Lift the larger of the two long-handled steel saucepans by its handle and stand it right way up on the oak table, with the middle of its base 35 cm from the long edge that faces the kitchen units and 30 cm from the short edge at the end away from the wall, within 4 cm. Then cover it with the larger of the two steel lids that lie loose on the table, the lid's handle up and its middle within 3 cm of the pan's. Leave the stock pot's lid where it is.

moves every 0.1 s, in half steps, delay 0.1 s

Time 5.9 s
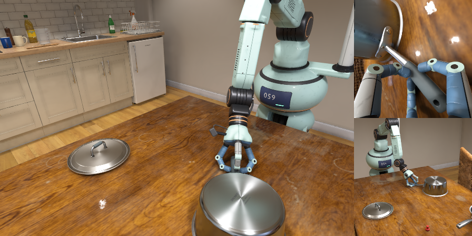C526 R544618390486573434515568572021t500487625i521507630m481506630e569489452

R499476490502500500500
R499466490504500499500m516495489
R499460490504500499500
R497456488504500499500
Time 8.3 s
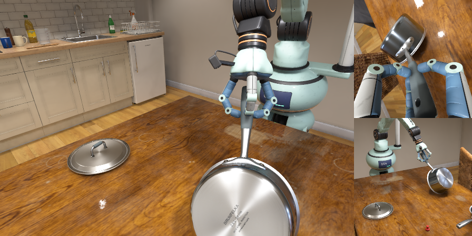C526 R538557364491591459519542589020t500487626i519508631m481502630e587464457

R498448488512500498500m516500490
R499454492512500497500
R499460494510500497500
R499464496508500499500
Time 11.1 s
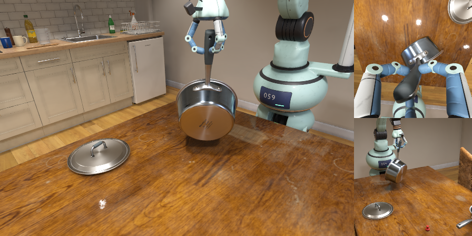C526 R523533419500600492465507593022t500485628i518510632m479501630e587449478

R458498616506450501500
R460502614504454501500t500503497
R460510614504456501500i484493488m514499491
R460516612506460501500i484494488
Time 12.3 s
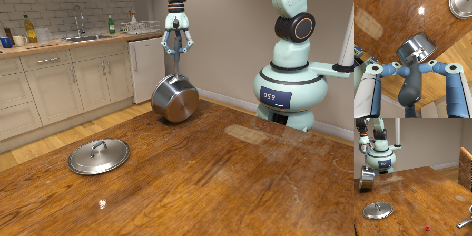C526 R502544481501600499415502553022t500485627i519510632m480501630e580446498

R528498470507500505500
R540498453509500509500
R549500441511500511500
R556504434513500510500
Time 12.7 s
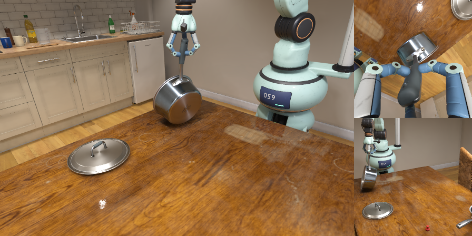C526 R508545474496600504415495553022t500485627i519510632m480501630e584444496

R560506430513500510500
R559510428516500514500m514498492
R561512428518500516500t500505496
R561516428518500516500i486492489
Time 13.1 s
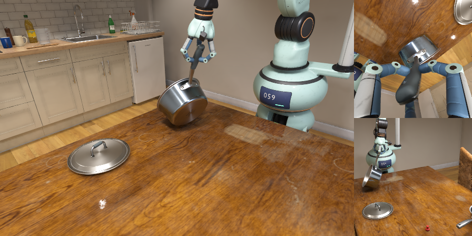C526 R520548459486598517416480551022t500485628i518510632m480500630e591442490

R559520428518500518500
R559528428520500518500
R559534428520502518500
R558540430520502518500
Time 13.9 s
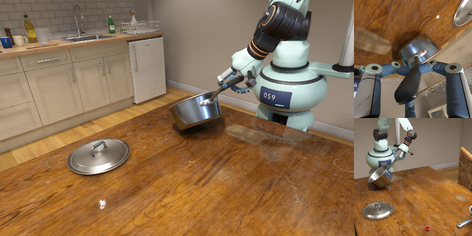C526 R545566429460577549429440536022t500484628i519509631m480500629e596459457

R546570446525500521500m513499493
R541572455523500519500t500506495
R535572461520500518500i486493490
R526566468518500516500
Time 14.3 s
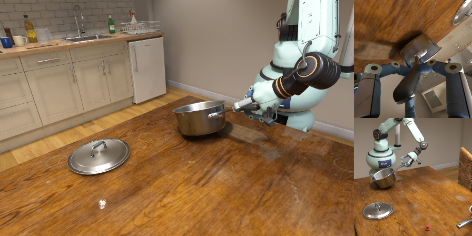C526 R552580420450562561438425525022t500483628i519508631m480500629e599475442

R521562475518500516500
R518556480516500514500
R514550484513500510500t500507494
R511540489509500507500m512499494
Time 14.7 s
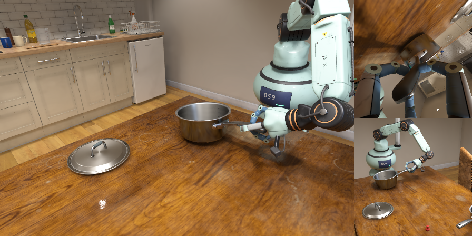C526 R557593415444546569448416513023t500483628i520508631m480500629e602496430

R507532493507500507500i485495491
R503522496505500505500
R502512498502500502500
R500504500
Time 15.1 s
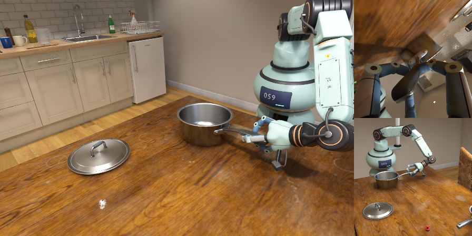C526 R558599413441539571452413508023t500483628i520507631m480500629e604509426

hold
Rm512497494
Ri486495491
R500502502t500506496i489496494m509498496
Rt500502498i496499498m503499499
R500502500500500500500t500499500i501500500m499500500
Rt500496500i502501500m497501500
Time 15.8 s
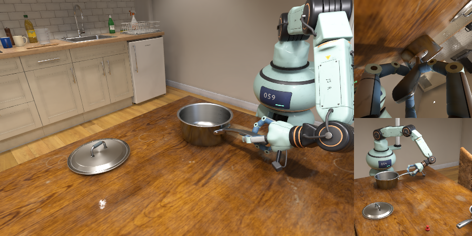C526 R558599413442539571452413508023t500483628i520508631m480501629e604509426

Rt500494501i504502500m496502500
Rt500487504i510508504m489509504
Rt500488505i508507503m493512504
Ri504505502m496511504
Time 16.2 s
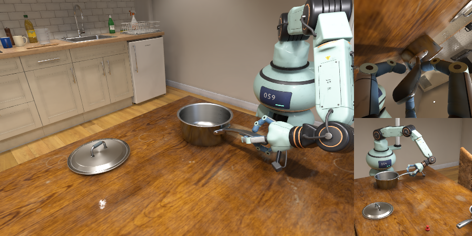C526 R558599413441539571452413508041t500473631i527513633m472506631e604510426

Rt500496502m500507502
hold
Rm500502500
R502500498t500500501m500501500
R505500495
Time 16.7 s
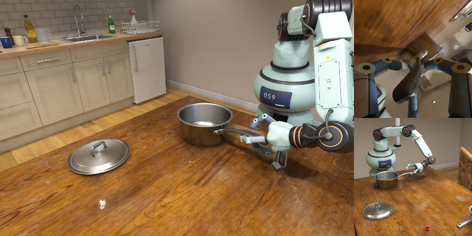C526 R558599413441539571452413508050t500467633i529516634m471516634e604510426

R509500491
R512500486t500499501i501501501m499501501
R519498477
R526494466
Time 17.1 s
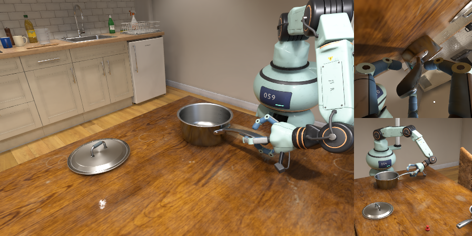C526 R560599411442539571451413508050t500467635i529516634m471516634e606511425

R540490453
R551484439
R547474444
R535464457
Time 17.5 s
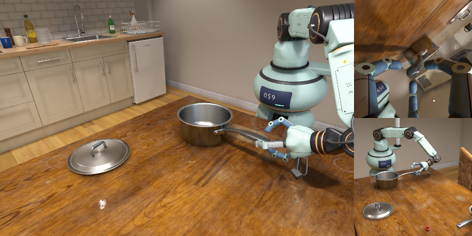C526 R568597401442539571451413508052t500466635i530517635m470517635e612517423

R513452476
R491444491500496498500
R460436505505486493500
R434432516510476487500
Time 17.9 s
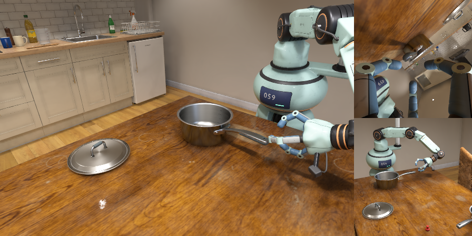C526 R571587395441540570451413507052t500466635i530517635m470517635e614514423

R412434523514468482500
R399438529520460479500
R391448532528450478500
R389458532533444478500
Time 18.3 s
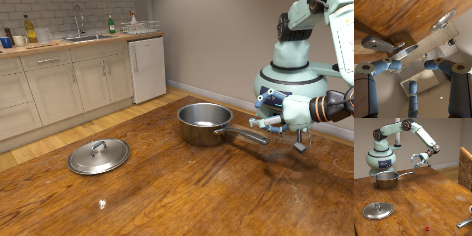C526 R553573400431541560441421486052t500466635i530517635m470517635e607493430

R383468533542440479500
R383480535548438480500
R383492535556436481500
R383500535562436484500
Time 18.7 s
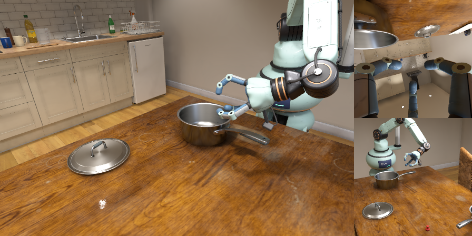C526 R528566406416539538445442439052t500466635i530517635m470517635e598478440

R383510535567436487500
R389518532567436489500
R393526532569438491500
R393534532572440495500
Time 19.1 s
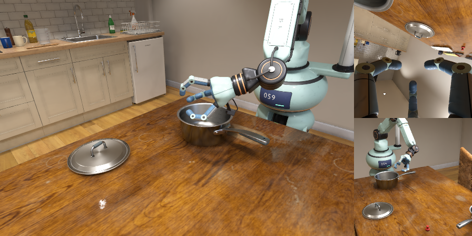C526 R503568413408537514480486403052t500466635i530517635m470517635e585474449

R391542530574442497500
R393544528574444499500
R391550528574446499500
R388554526572448499500
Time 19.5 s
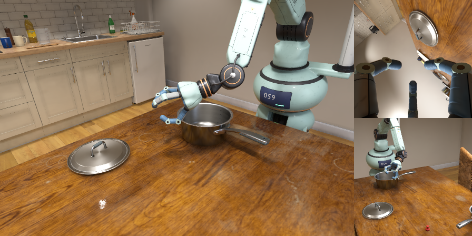C526 R480576419408538495522539411052t500466635i530517635m470517635e571479457

R388562524568452499500
R392566522561456500500
R403564514547466502500
R418556508533476502500
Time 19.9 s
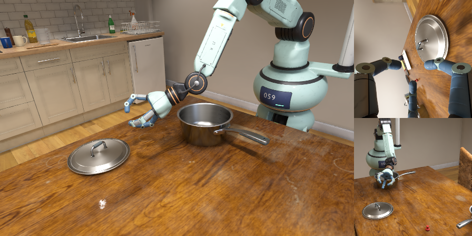C526 R457589424412545483547574453052t500466635i530517635m470517635e557492464

R442546501516488500500
R461534497
R479520497
hold
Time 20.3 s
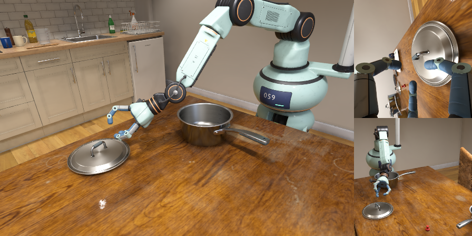C526 R444599424414548481552580470052t500466635i530517635m470517635e550506467

hold
hold
R490506497513490504500
R481508496527480507500
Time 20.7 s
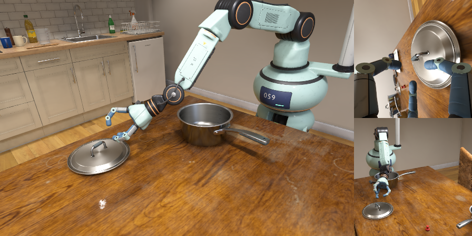C526 R443600424414548481551581471052t500466635i530517635m470517635e550507467

R480510499535474510500
R480508499540470511500t500501499i499500499m501500499
R479510497544468511500
R479508497544468511500t500501499i499500500m501500500
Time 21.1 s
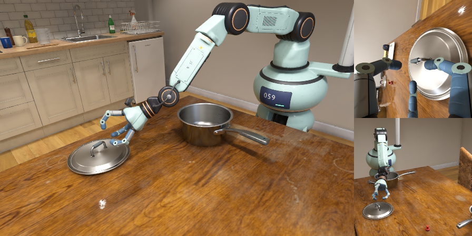C526 R438602424415548476548588505051t500467635i529517635m471517634e548512469

R480510499542468511500t500501499i499500499m501499499
R480508499535472510500t500501499i500499500m500499500
R480510499529478508500t500503499i496497498m504497498
R479508495521484505500t500503499i497498499m503498499
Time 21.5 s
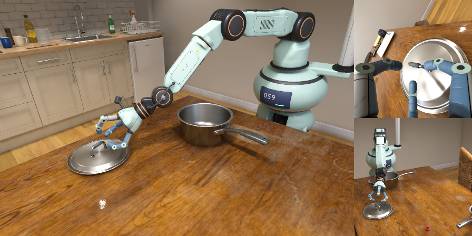C526 R434604423418549472537584540049t500468633i528516634m472516634e546517471

R479512493512492502500t500504499i493496497m507496497
R477512493t500502500i497499500m503499500
R479514493
R481512494t500504500i498499501m502499501
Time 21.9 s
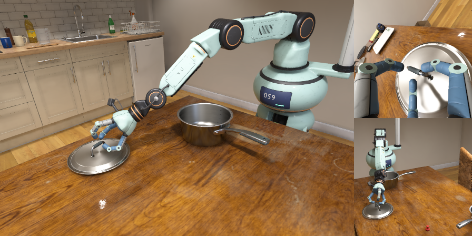C526 R429607421419550471533581549039t500472633i523514633m477514632e545527472

R485510494t500505499i495497498m504497498
R489508493t500504500i496497500m504498500
R493506495t500504500i497498500m504498500
Ri496498501m503498501
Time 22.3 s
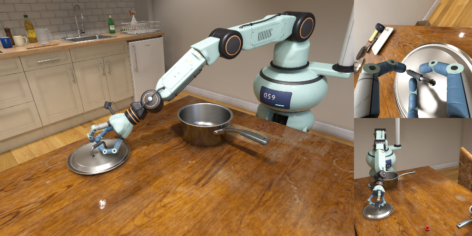C526 R426609420419550471533581548030t500476632i519511632m480511632e545533472

R498500498t500503500i496498500m504498500
Rt500503500i495497500m504497500
Rt500504500i495497500m504497500
Rt500504500i496497500m499500500
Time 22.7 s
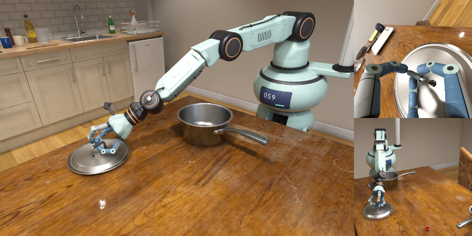C526 R426609420419550471533581548020t500480633i515508633m484509633e545535472

Rt500504500i498499500m499501500
Rt500504500i500500499
Rt500504500
Rt500504500
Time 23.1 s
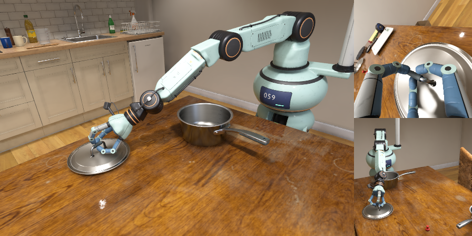C526 R426609420418550471533581548016t500485633i513507633m484510633e545535472

Rt500504500
Rt500504500
Rt500500499i498499499m502499499
Rt500505495i491495494m509494494
Rt500510492i486492489m515491489
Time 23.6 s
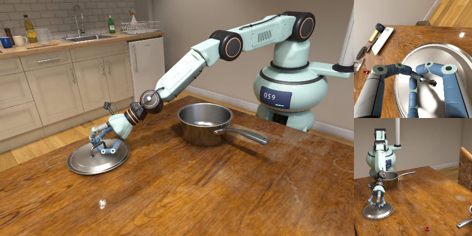C526 R426609420418550471533581548014t500489633i513507632m484510633e545535472

Rt500512491i485492488m516490488
Ri487495491
Rt500513490i488498492m518488485
Rt500514489i486498491m520486483
Rt500516487i484497489m522485480
R502500500
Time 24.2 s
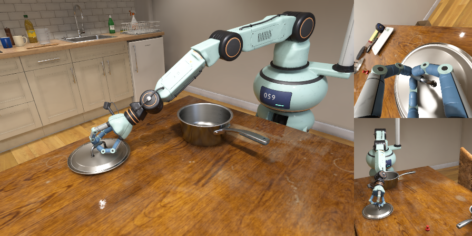C526 R426609420419550471533581548008t500490632i508501629m485510632e545535472

R502492502m522484479
R504478501t500515486i485498489
R508450503t500513488i487499491m519484482
R517426504t500514488i486498491m520483480
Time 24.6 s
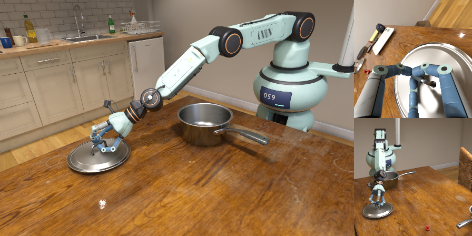C526 R427606420419550471533581548007t500491632i507502629m484511633e545532472

R525402507i484493485m522482478
R536388512500502500500
R551384518500506500500
R565396520500510500500
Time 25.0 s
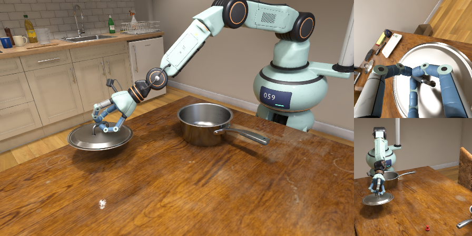C526 R435582423418550472533582547007t500492631i507502629m484511633e549499472

R582418524500516500500
R598440528500520498500
R613466532502524498500
R619484533502528498500
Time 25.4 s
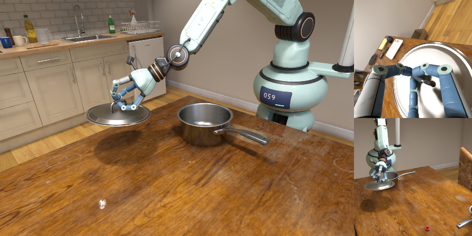C526 R452569428415549481538582543007t500492631i507502629m484511633e558481472

R619496531502530498500
R621502531500532498500
R621504533500530500500
R617502532502528500500
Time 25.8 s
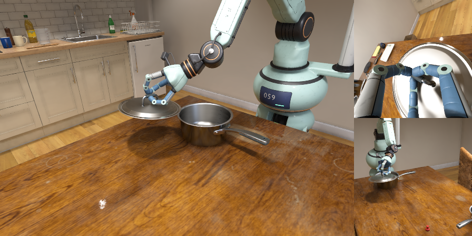C526 R477568435413550499546582534007t500492631i507502629m484511633e570467468

R619502533502526498500
R619504531502524498500
R615504532502518498500
R611504530502514500500
